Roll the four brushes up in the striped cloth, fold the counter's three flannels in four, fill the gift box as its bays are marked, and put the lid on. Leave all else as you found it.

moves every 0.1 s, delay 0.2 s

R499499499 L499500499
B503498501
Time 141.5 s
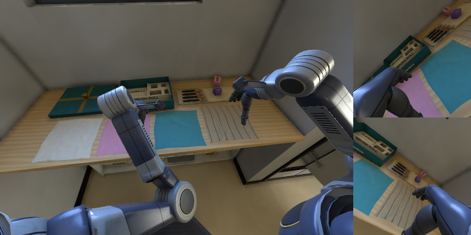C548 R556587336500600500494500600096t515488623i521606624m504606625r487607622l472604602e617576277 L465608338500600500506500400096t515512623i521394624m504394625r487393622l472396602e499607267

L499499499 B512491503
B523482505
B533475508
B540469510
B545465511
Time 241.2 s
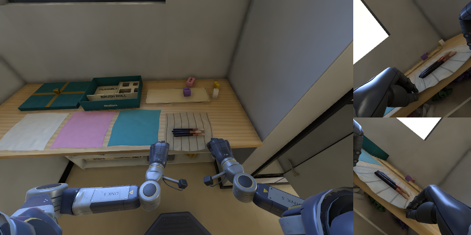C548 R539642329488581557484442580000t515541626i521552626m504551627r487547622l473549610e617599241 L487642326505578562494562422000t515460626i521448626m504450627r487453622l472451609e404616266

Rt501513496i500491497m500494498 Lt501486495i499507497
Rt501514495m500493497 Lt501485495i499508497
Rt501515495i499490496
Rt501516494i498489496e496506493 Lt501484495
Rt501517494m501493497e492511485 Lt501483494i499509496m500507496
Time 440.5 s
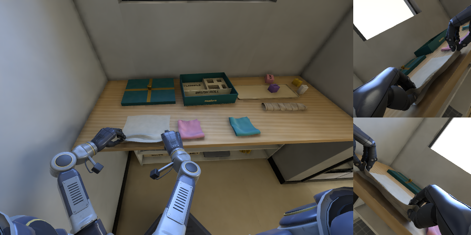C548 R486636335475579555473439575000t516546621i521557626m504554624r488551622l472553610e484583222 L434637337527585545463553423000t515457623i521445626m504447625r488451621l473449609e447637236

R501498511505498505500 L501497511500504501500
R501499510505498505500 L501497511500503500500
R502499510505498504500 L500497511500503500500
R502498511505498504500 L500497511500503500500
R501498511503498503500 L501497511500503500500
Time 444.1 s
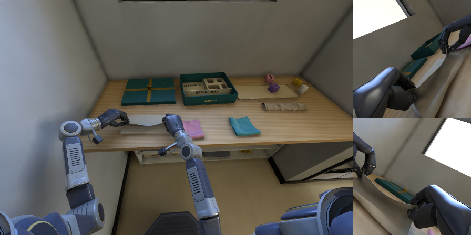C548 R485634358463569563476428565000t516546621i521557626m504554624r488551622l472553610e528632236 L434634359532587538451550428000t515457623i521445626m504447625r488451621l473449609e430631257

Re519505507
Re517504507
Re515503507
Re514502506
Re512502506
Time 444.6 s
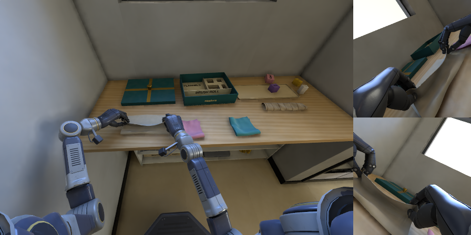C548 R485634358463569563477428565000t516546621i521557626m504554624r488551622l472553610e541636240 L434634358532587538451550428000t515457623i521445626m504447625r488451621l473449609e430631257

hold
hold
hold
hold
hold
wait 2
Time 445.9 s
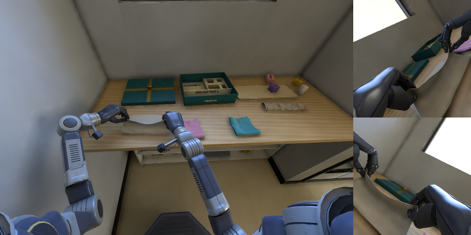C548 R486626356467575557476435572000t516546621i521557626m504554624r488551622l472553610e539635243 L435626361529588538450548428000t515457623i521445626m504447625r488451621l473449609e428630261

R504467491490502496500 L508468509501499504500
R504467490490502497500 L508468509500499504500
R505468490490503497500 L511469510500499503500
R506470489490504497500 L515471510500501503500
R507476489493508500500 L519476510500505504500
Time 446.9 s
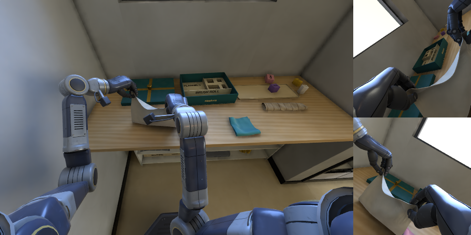C548 R492598345477589539496459591000t516546621i521557626m504554624r488551622l472553610e509622251 L452598373522591535433540438000t515457623i521445626m504447625r488451621l473449609e421613284

R507486489497511505500e485489496 L530486511500512503500
R508486489498511504500e485488496 L530485511500511503500
R508486490498511504500 L529485511501511504500t501493498i499507498
R507487490497512504500 L528486510501512504500t501494498i500506498
R504490489496512505500 L525489509500512504500t501493498i500507498
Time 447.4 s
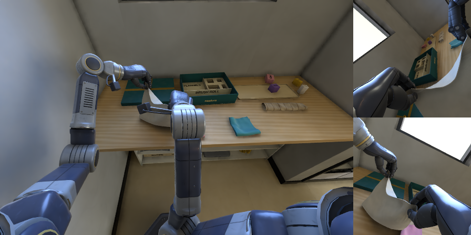C548 R496591340478589540519464591000t516546621i521557626m504554624r488551622l472553610e502617249 L468591380523593530418535455000t515457623i521445626m504447625r488451621l473449609e425600297

R499495488496511505500 L519493507500511505500t501491497i500508497m501503499
R490505488495506505500 L504504500500507507500t501489496i499509497
R482514488494502504500 L487515493499502508500t501487495i499510496m500505498r500501500l500501500
R478520489494500503500 L479521491499500507500t501489495m500504498
R477522490494499503500 L477522491499500506500t500494498i499506498m500503499
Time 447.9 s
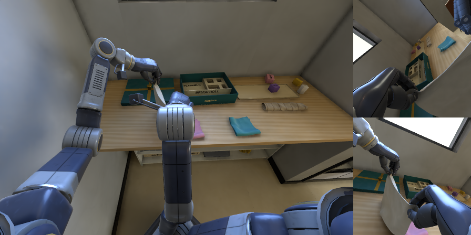C548 R492591334476590535536475590000t516546621i521557626m504554624r488551622l472553610e499614245 L473591382517595525408524468000t516457623i522445626m504447625r488451621l473449609e427592302

R478522491494500504500 L478522491499500506500
R479522491495500503500 L479522490499499506500m500502499
R479522491495499503500 L480522490499499506500
R478522491495499503500e503502490 L480522491499500506500
R479522491495500503500 L479522491499500506500i499507497
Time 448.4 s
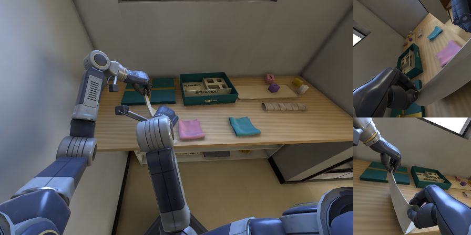C548 R479604328470592525536487592000t516546621i521557626m504554624r488551622l472553610e503617240 L460604377505597524407513467000t516457623i521445626m504447625r488452621l473450609e422599296

R479521491495500503500 L479521491499500506500
R481520492495500503500 L481520492499500506500
R484518492496500503500 L484517493499500505500
R487514494497500503500 L488514494500500504500
R491510495497500502500 L491510495500500503500
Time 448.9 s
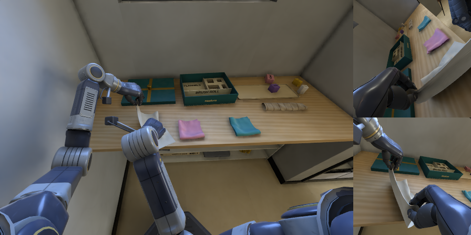C548 R467616324465592517537497593000t516546621i521557626m504554624r488551622l472553610e505619236 L448616372495598522406503467000t516457623i521445626m504447625r488452621l473450609e418604291

R496505497 L496505497
hold
R501499499 L500499499
hold
hold
hold
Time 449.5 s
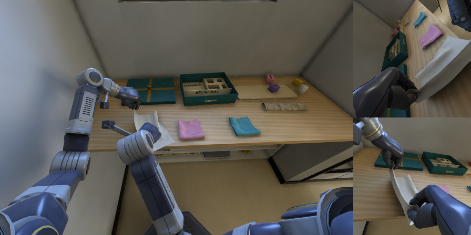C548 R464619323464592514537500593000t516546621i521557626m504554624r488551622l472553610e505619235 L445619371493597521406500467000t516457623i521445626m504447625r488452621l473450609e417606289

hold
R502499498
hold
hold
R501499499
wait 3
R505494500501500499500 L506494501500500499500
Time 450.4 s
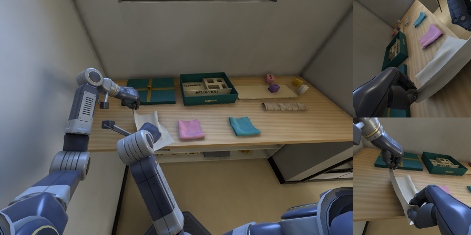C548 R465619323464592514537500593000t516546621i521557626m504554624r488551622l472553610e505619235 L445619371493597521406500467000t516457623i521445626m504447625r488452621l473450609e417606289

R510488502502500499500 L511487503501500498500
R515482504503500498500 L516482505501500497500
R519478506505500498500 L519478507501501495500
R521475507505500497500 L521474508501501494500
R523473507505501497500e491493506 L523473508501500494500e505485513
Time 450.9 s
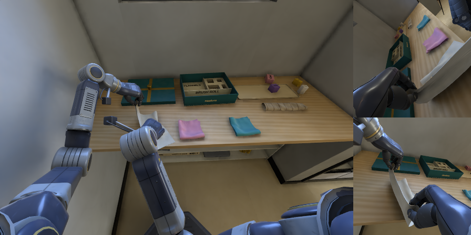C548 R470612325466592519537495593000t516546621i521557626m504554624r488551622l472553610e504618237 L451612374498597522406506468000t516457623i521445626m504447625r488452621l473450609e419602293

R523472507506501497500 L524472508501500494500
R523473507506501497500 L524472508501501494500
R524473508505500496500 L524472509501501494500
R523472508505500496500 L524472509502500494500
R523472507506501497500 L524472508502500494500
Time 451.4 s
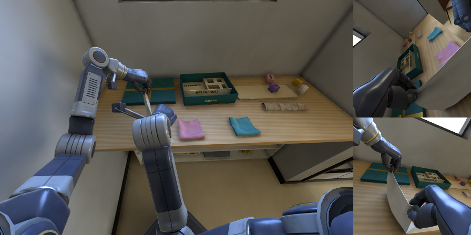C548 R482598330472592528538484591000t516546621i521557626m504554624r488551622l472553610e500615241 L463598379509597523406516469000t516457623i521445626m504447625r488452621l473450609e422595299

R523472506506501497500 L523472507501500494500
R522474506505500497500 L521474506501500495500
R520477506504500498500e491488511 L519477506501500495500
R516482504504500498500e493490508 L516481505501500496500
R512486502503500498500 L512486503501500497500
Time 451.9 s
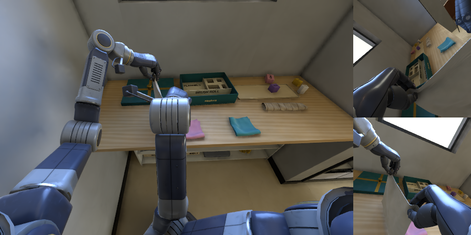C548 R495582335478590537536472589000t516546621i521557626m504554624r488551622l472553610e494608249 L477582384520595525409528469000t516457623i521445626m504447625r488452621l473450609e430585305

R507492501 L507492500
hold
hold
hold
hold
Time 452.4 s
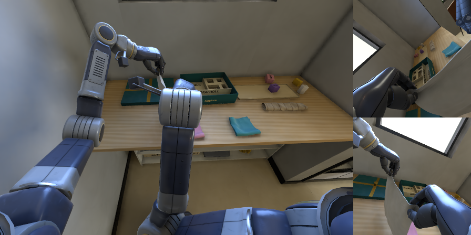C548 R498578336479590540536469588000t516546621i521557626m504554624r488551622l472553610e493606251 L480578385523594526410530470000t516457623i521445626m504447625r488452621l473450609e431583306

hold
hold
hold
hold
hold
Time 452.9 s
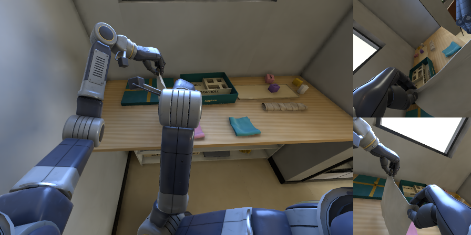C548 R498578336479590540536469588000t516546621i521557626m504554624r488551622l472553610e493606251 L480578385523594526410530470000t516457623i521445626m504447625r488452621l473450609e431583306

hold
hold
hold
hold
hold
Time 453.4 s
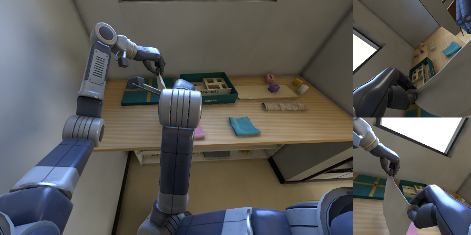C548 R498578336479590540536469588000t516546621i521557626m504554624r488551622l472553610e493606251 L480578385523594526410530470000t516457623i521445626m504447625r488452621l473450609e431583306

hold
hold
hold
hold
hold
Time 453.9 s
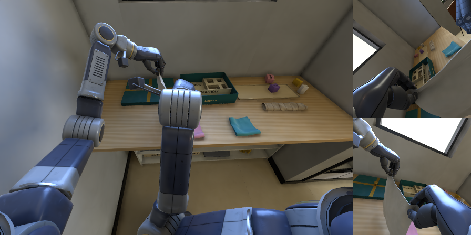C548 R498578336479590540536469588000t516546621i521557626m504554624r488551622l472553610e493606251 L480578385523594526410530470000t516457623i521445626m504447625r488452621l473450609e431583306

hold
hold
hold
hold
hold
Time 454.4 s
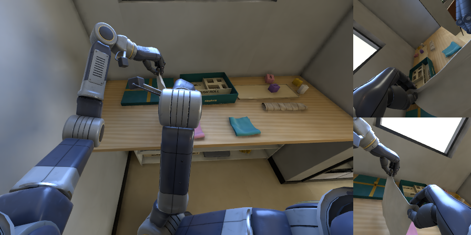C548 R498578336479590540536469588000t516546621i521557626m504554624r488551622l472553610e493606251 L480578385523594526410530470000t516457623i521445626m504447625r488452621l473450609e431583306

hold
hold
hold
hold
hold
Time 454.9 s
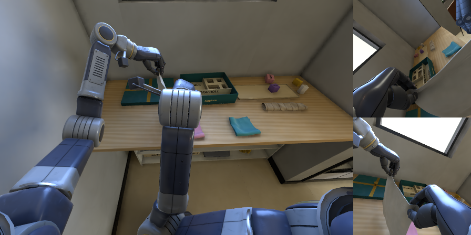C548 R498578336479590540536469588000t516546621i521557626m504554624r488551622l472553610e493606251 L480578385523594526410530470000t516457623i521445626m504447625r488452621l473450609e431583306

hold
R498503497 L498503498
R496507496500501501500 L495508497
R493511496499501501500 L493511496500501501500
R490514495498500501500 L491514495499501502500
R488515494498500501500 L488515494499500503500
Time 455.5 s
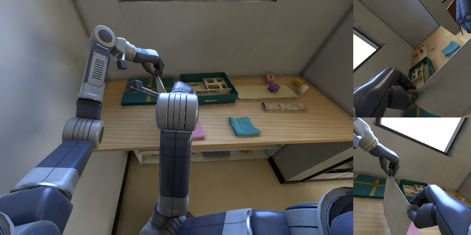C548 R496581335479589539537470588000t516546621i521557626m504554624r488551622l472553610e494607250 L478581384523594526410530470000t516457623i521445626m504447625r488452621l473450609e430585306

R486516494497500502500 L486516494499500504500
R484516493496500502500 L484515493499500504500
R484515493496500502500 L484515493500500504500
R484514493497499503500 L483515493500500505500
R484515493497499503500 L484515493499500505500
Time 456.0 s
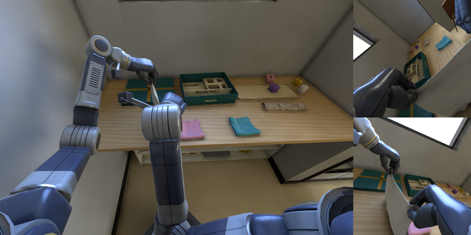C548 R487591332476591534538477590000t516546621i521557626m504554624r488551622l472553610e497612244 L469591381516596525408523470000t516457623i521445626m504447625r488452621l473450609e426591302

R484515493496500502500 L485515493499499504500
R485516493496500502500 L486516493500500504500
R486517493497500503500 L485516493500500504500
R486517494497500503500e503502492 L486516493499500504500
R486516494497500502500 L486516494499500504500
